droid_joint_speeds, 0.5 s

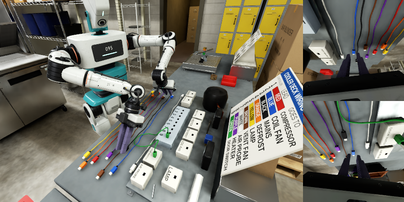R joints 97 19 -117 75 76 -91 -34, 575 -264 80, 14 -56 -82, 99 5 14, 23. L joints 98 21 -118 91 93 -104 3, 422 246 77, -18 61 -77, -92 -39 -9, 23. Torso joints 388. Base. Camera 971 -449 599, -60 58 -55, 71 71 -3

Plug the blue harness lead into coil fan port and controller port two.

[-0.12, -0.18, -0.18, -0.18, -0.12, -0.05, -0.31, 0.82, -0.10, -0.05, -0.10, -0.08, -0.06, -0.05, -0.26, 0.82, 0.001, 0.000, 0.000, 0.000]
